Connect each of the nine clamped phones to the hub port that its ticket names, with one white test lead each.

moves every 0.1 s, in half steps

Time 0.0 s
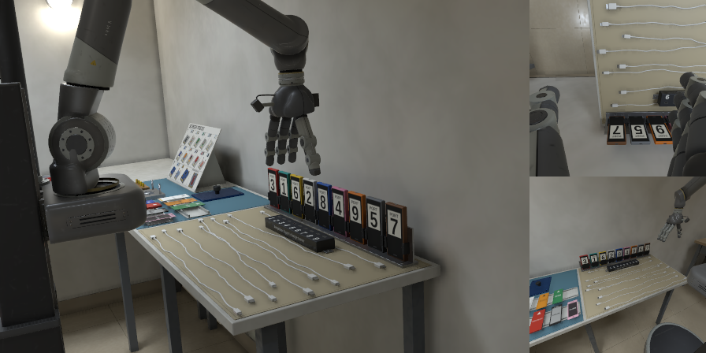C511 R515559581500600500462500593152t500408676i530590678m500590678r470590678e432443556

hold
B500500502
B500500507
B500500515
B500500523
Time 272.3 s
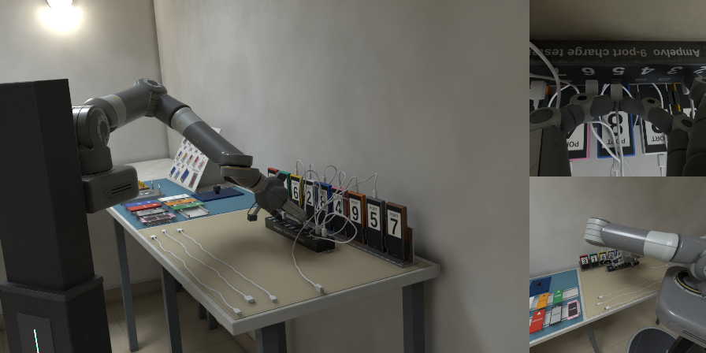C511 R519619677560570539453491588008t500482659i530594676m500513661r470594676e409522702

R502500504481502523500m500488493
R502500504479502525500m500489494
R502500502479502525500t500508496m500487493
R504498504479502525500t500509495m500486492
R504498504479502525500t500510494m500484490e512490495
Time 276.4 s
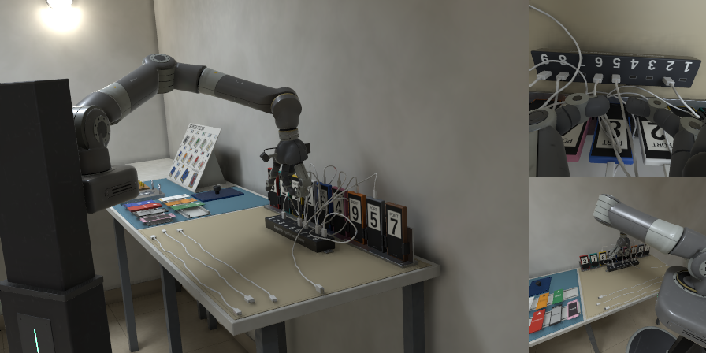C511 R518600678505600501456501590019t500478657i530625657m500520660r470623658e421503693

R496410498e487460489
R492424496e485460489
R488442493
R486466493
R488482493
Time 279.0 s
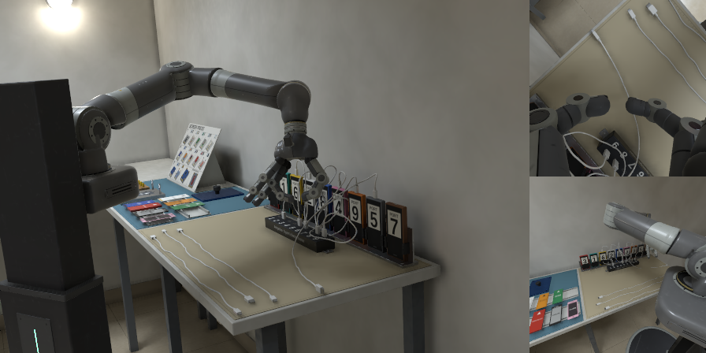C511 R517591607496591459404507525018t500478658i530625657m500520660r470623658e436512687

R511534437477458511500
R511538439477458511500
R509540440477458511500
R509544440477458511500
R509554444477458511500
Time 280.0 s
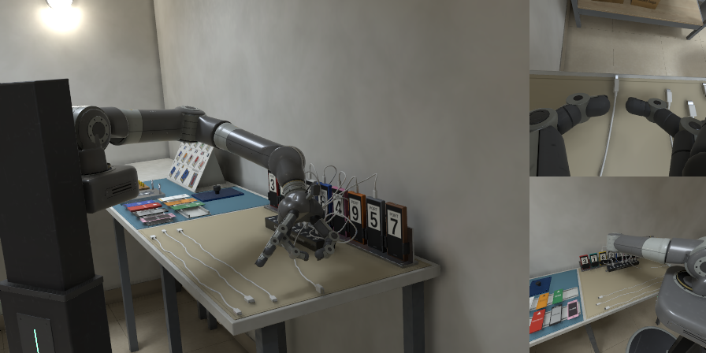C511 R522620577515574434409485462018t500478658i530625657m500520660r470623658e440544687

R500524500
hold
hold
hold
R503504490
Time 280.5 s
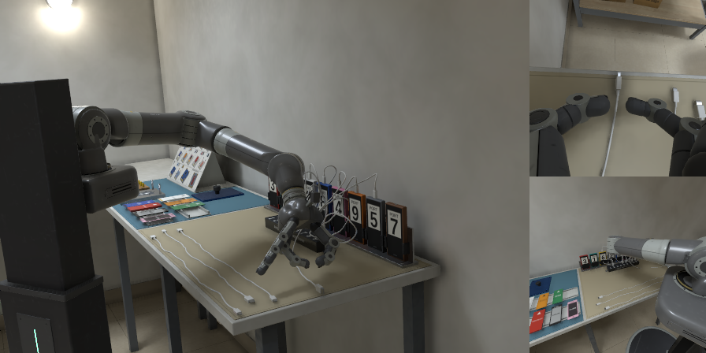C511 R522623577516574434409486462018t500478658i530625657m500520660r470623658e440547687

R505514476
R510530460
R513540453500498500500
R508538462
R505528480
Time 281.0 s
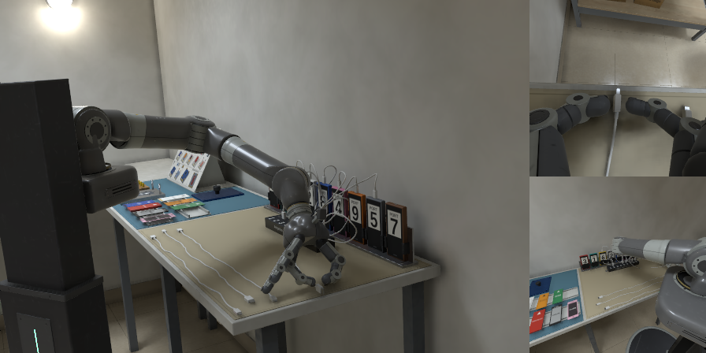C511 R524631568516574435409486461018t500478658i530625657m500520660r470623658e446551681

R500516494
R500510498
R504506500
R508502502r500498501
R512502507r500498501
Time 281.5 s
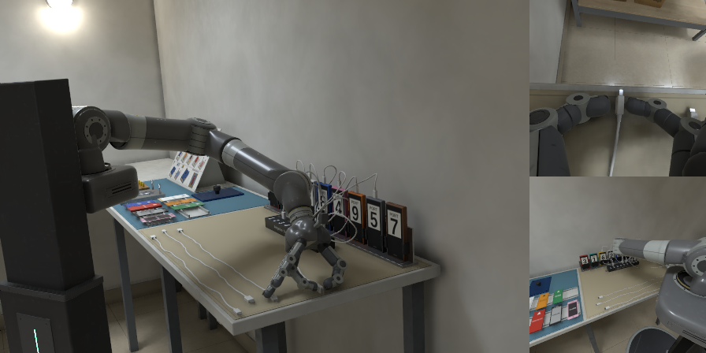C511 R525633567516574434409485461018t500479657i530625657m500520660r470624658e447553680

R512502507r500498502
R512502505r500496503
R512500505r500497502
R508490504r500500499
R502478504r500504496
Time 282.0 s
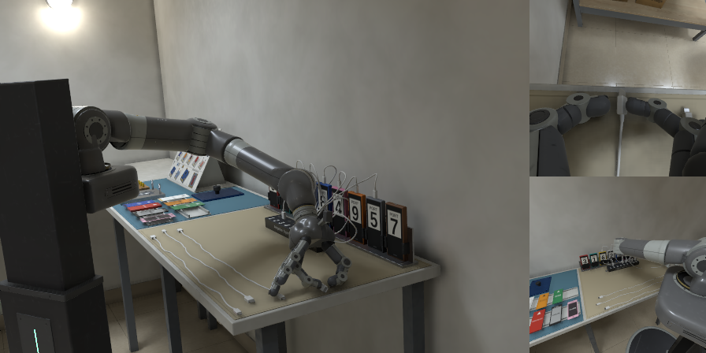C511 R528632569516574434409485461018t500479657i530625657m500520660r470621659e448553679

R493474516r500504496
R487474527r500502498
R484476533
R484478535r500500501
R484478533
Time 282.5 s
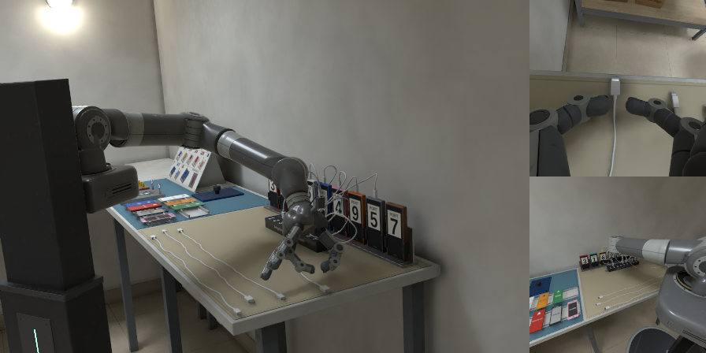C511 R524625576517574435409486461018t500479657i530625657m500520660r470626656e442548685

R484478531
R491486520
R498496506
hold
hold
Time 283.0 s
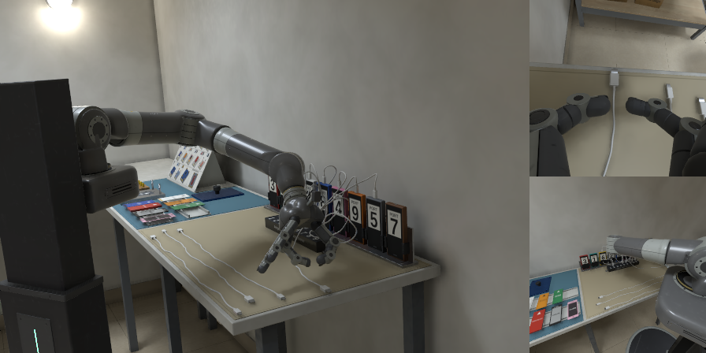C511 R522623580517574435409486461018t500479657i530625657m500520660r470625657e439546688

R502506492
R507514482
R512530469500496500500
R514542461500494500500
R510538470500494500500
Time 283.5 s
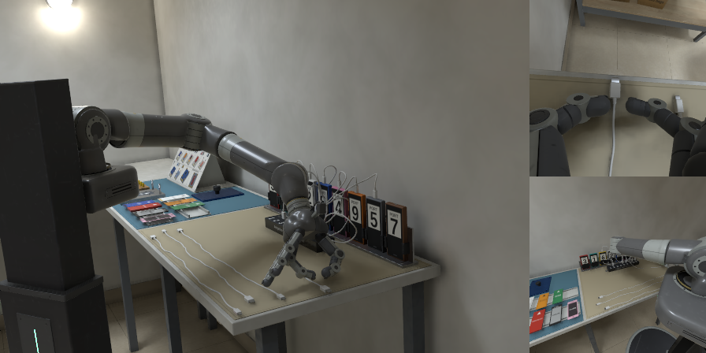C511 R525630573518574435410486459018t500479657i530625657m500520660r470625657e444550684

R505526484
R502516494
R500512496
R500508498
R500504500
Rt500499501
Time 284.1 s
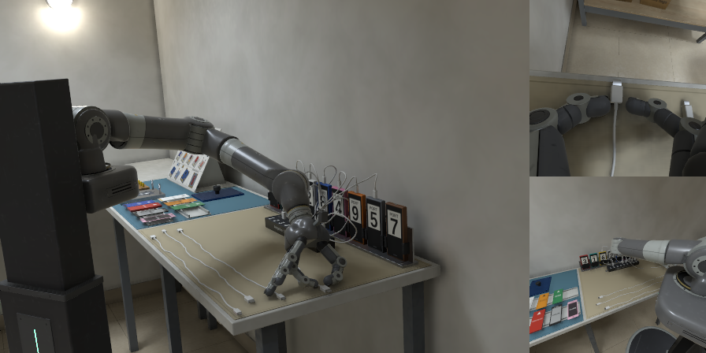C511 R526634571519574435410486458018t500479657i530625657m500520660r470625657e445552682

hold
hold
Rt500504501m500495500
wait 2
R498504500t500503500m500495500
Rt500503500m500495500
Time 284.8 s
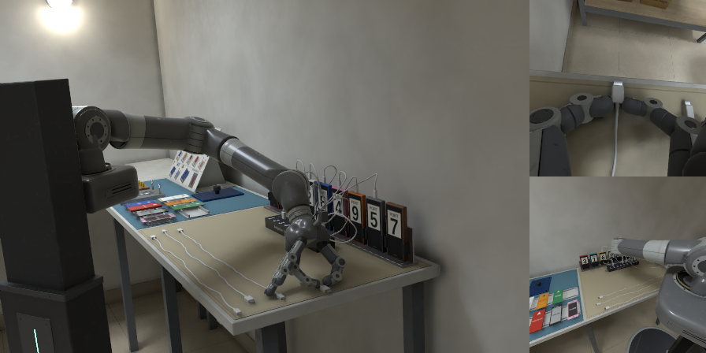C511 R526634572519574435410486458009t500483657i530625657m500515660r470625657e445552682

Rt500500499i500499500m500497499
Rt500505497i500496504m500490494r500497503
Rt500509494i500493506m500483489r500493506
R500502500t500511494i500492506m500482488r500491508
R500496500t500512494i500492506m500480488r500492506
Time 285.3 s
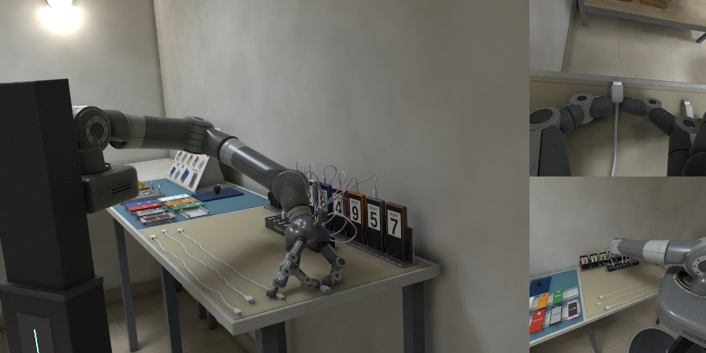C511 R526633572519574435410486458009t500482657i530617663m500514660r470619662e445552682

R500488500i500492506r500492506
R500478500t500513493i500492505r500492506e498492504
R500470500i500492505m500480488r500496503e496488506
R498462500t500510495i500492505m500485492r500498501e498480506
R500468500t500506497i500492505m500490495e500480504
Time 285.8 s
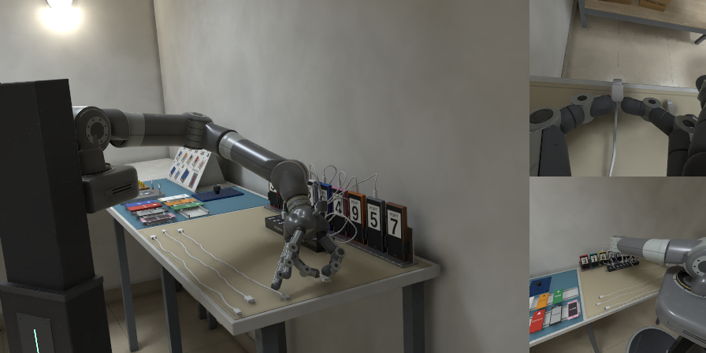C511 R525626572519574435410486458008t500483658i530605671m500514660r470607671e445549683

R500486500i500492505e498496502
Ri500492504r500497502e500500500
R500500500r500496502
hold
Ri500497501
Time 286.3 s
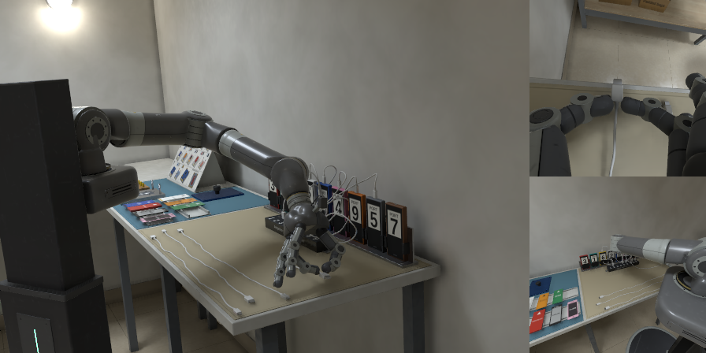C511 R526625572519574435410486458008t500482658i530596676m500514660r470603673e445547683

Rt500507496r500497501
R500484500m500489494r500496502
R500464500r500496502
R502438502r500496502
R504416504
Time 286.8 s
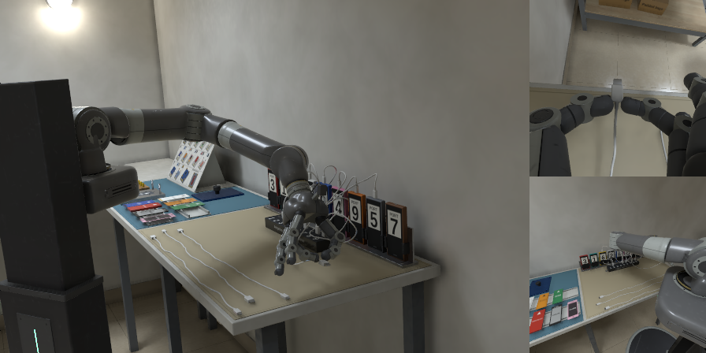C511 R526617572519574435410486458008t500482658i530594676m500514660r470598675e444543684

R509394511504506496500
R513378513508512492500t500508495m500488493r500498501e498430502
R519372519515520487500t500509495m500485492e500424496
R525376525519526481500t500511493m500483490
R528384530523530477500t500512492m500481488
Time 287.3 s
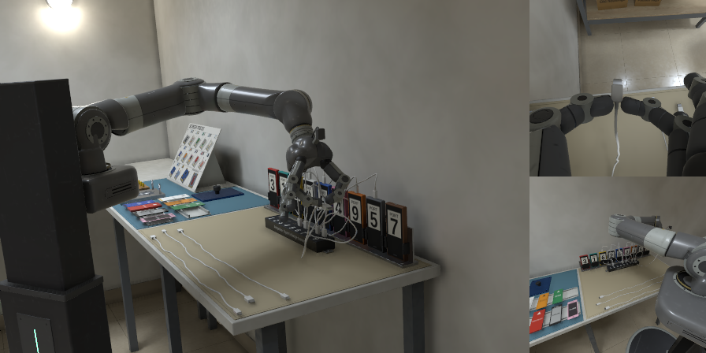C511 R530585577518578440405499470008t500482658i530594676m500514660r470596676e444523684

R530394536525532475500t500514492m500479487r500499500
R534404542527530473500t500515490m500477485
R537410548527530473500r500499500
R539414556529528474500
R543418566531526474500
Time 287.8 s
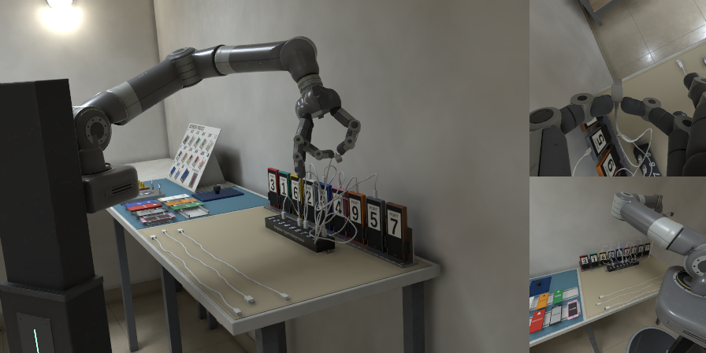C511 R541556591525587458405530505008t500483659i530594676m500514660r470594676e443501678

R542424576531526474500
R540432584531524474500
R533440596533522474500e472458497
R523444603537522474500e464460502
R508450611539520476500e451460509
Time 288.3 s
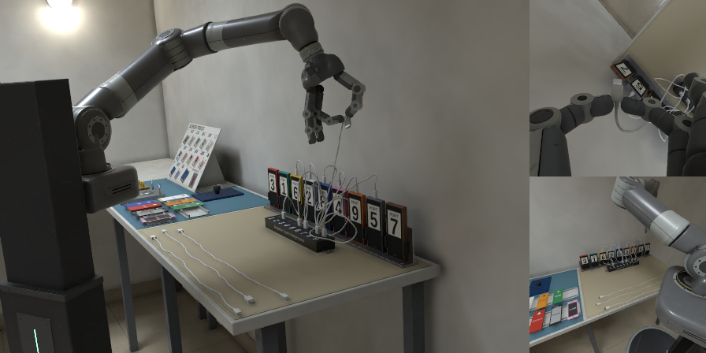C511 R550539617540589479420545539008t500483659i530594676m500514660r470594676e436488676

R496454616539518478500
R482454617539518480500
R468450614541518482500
R458440608543516484500
R455432600543514486500
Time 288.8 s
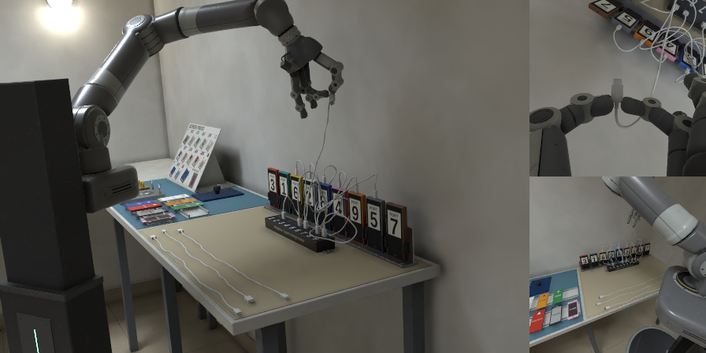C511 R543524649555583505437538568008t500483659i530594676m500514660r470594676e415477680

R453428596545514490500
R449428593544514492500
R443456593544514494500e416476496
R437496593544514496500e414492505
R444550577542512498500e425502510
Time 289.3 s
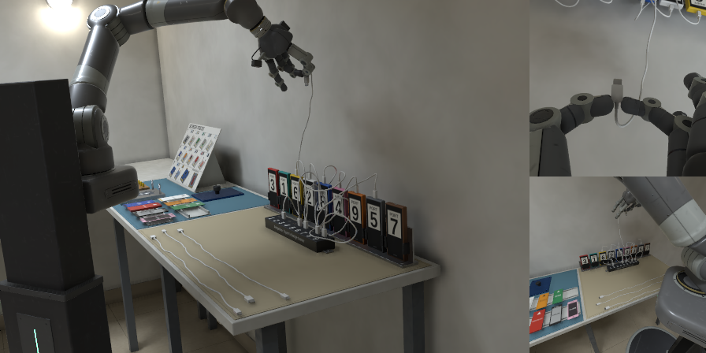C511 R530512673562573527449512585008t500483659i530594676m500514660r470594676e391469679

R455596554536512500500
R468624532528510501500
R475630521518506501500e491522520
R479632513510502501500e505534528
R483632511e516544535
